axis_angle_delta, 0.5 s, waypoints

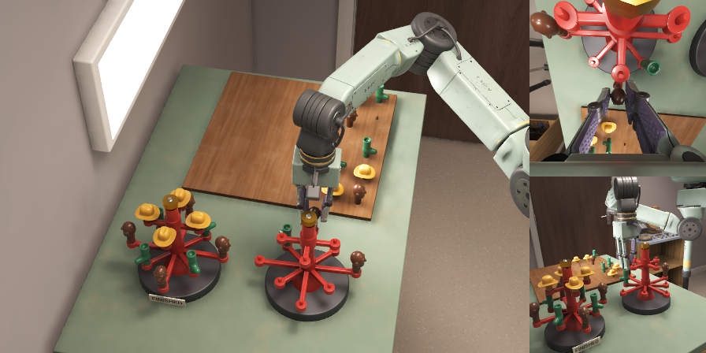R 626 160 116, 1 0 -100, 97 23 1, 24. Base. Camera 300 1208 1320, 26 -65 -71, -93 -36 -2

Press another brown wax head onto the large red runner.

position: 0.0 0.0 -1.2; rotation: 0.43 0.56 -0.71 0.1; gripper: 0.0
base: 0.0 0.0 0.0
